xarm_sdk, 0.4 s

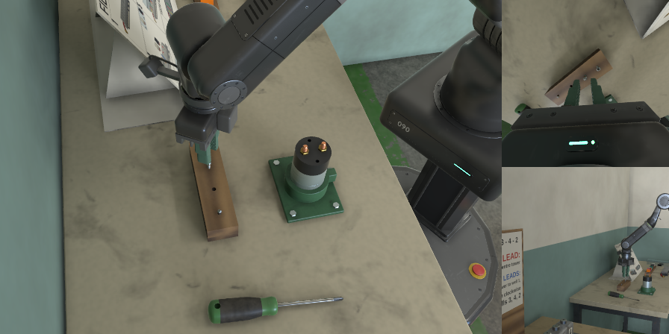R 507 -233 85, 0 0 -100, -89 -46 0, 20. Camera 803 160 731, -41 -41 -82, -74 67 4
arm.set_servo_cartesian([506.6, -232.5, 85.2, -179.9, 0.3, -62.7])
arm.set_gripper_position(158)

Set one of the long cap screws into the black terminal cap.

arm.set_servo_cartesian([506.7, -232.1, 63.4, -180.0, 0.3, -62.7])
